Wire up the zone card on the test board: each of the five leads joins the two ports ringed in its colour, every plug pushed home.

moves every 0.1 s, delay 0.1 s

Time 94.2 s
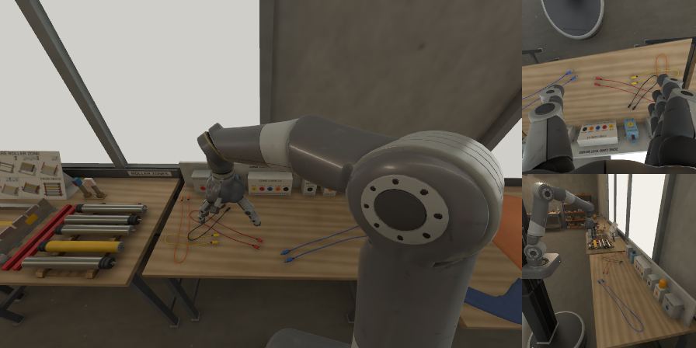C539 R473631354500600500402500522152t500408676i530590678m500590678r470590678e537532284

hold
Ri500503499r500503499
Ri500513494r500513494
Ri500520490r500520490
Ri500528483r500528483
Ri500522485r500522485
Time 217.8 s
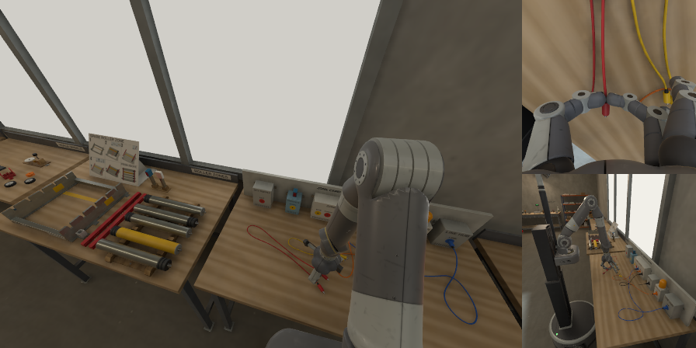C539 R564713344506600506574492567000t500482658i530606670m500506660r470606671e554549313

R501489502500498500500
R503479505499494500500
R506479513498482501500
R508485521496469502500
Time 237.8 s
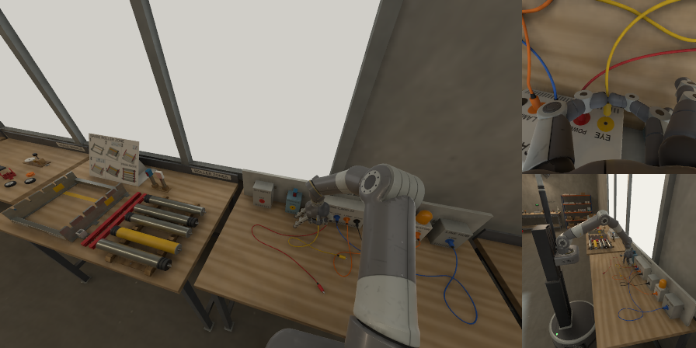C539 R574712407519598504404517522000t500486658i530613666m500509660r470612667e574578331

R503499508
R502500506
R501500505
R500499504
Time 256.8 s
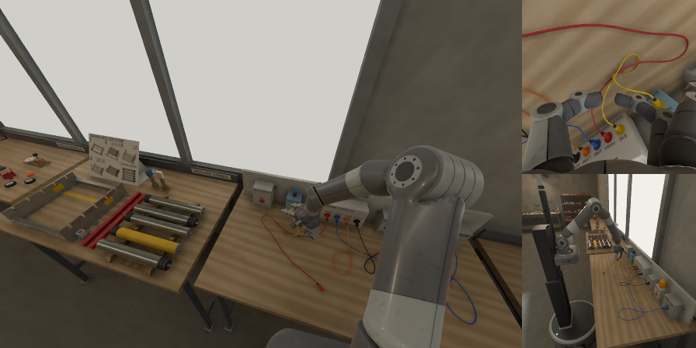C539 R550698385495599516453483587017t500478657i530625657m500519660r470625656e572554313

R511500455497535500500
R511501456497535501500
R512501458497535501500
R512502461497535501500
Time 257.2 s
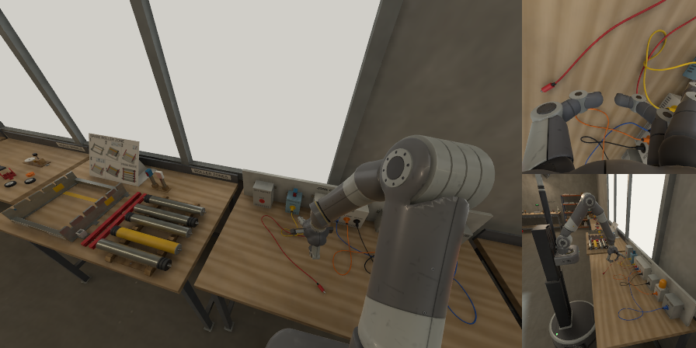C539 R555698365503599514506486599017t500478657i530625657m500519660r470625656e561545305

R512502463498535501500
R512503467498535501500
R512504470498534502500
R510507471498530502500
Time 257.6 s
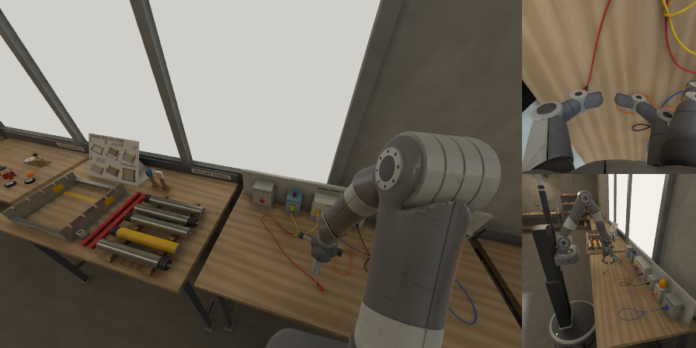C539 R561699348506599508557490581017t500478657i530625657m500519660r470625656e554541301

R507508471499524501500
R503508474499513500500
R499507479500504500500
R499504488
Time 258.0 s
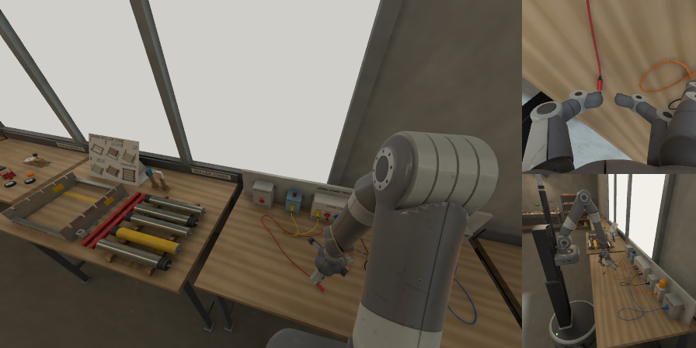C539 R564702336506600504583492556017t500478657i530625657m500519660r470625656e553540300

hold
R500500500
hold
R499502501
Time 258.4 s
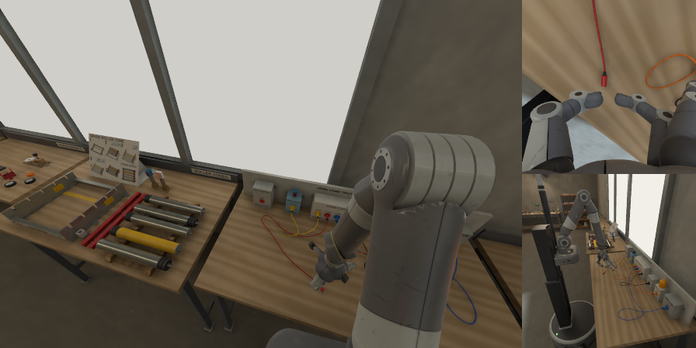C539 R564703333506600505583492555017t500478657i530625657m500519660r470625656e552540300

R496513504499501500500
R492525507499502500500
R492533509500502500500
R494534506500502500500
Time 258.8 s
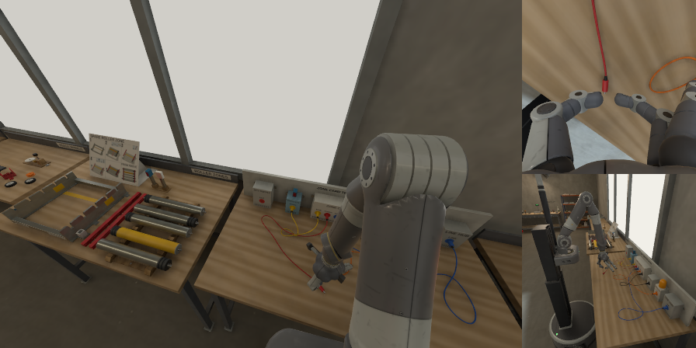C539 R562709334506600504584493554017t500478657i530625657m500519660r470625656e551545307

R498527503
R499519501501501500500
R500512500
R500507499
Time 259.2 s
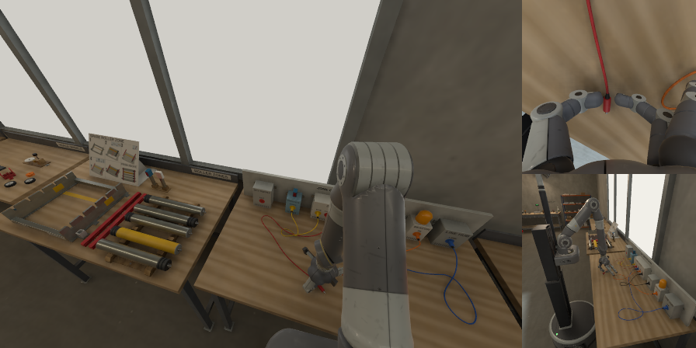C539 R560721336506600503585493552017t500478657i530625657m500519660r470625656e548555319

R500504499
hold
Rt500500501
Rt500503501m500496500
Rt500504501m500495500
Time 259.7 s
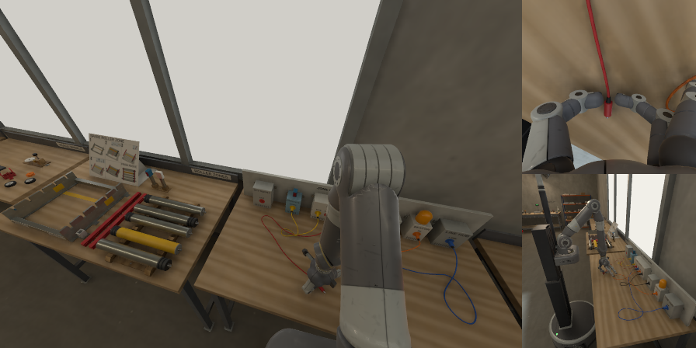C539 R560723336506600504585493552017t500479657i530625657m500519660r470625656e548557321

R501501500m500495500
Rt500503501m500495500
Rt500503501m500495500
Rt500503501m500495500
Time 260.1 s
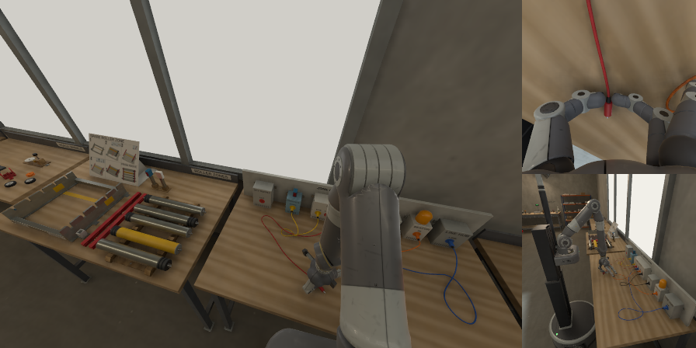C539 R560723336506600504585493552008t500483657i530625657m500514660r470625656e548557321

Rt500503501m500495500
Rt500499500m500499499
Rt500503498i500498502m500494496r500498502
Rt500506496i500494505m500488493r500495504
